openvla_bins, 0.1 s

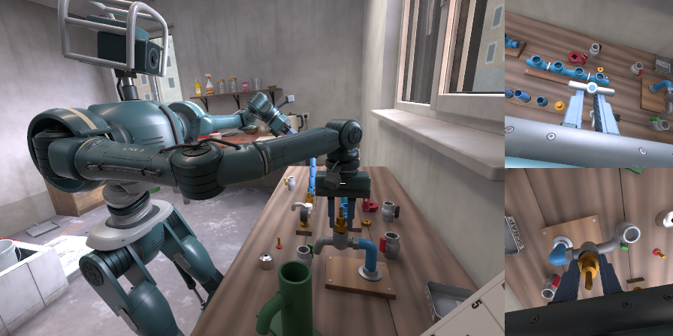R 207 128 544, 9 96 27, -94 -1 33, 27. L 174 -90 822, 74 67 0, -26 30 -92, 16. Base. Camera 1222, -9 -96 -28

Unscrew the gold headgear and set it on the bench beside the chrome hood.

128 128 128 128 125 127 1 128 128 128 128 128 128 0 128 128 128
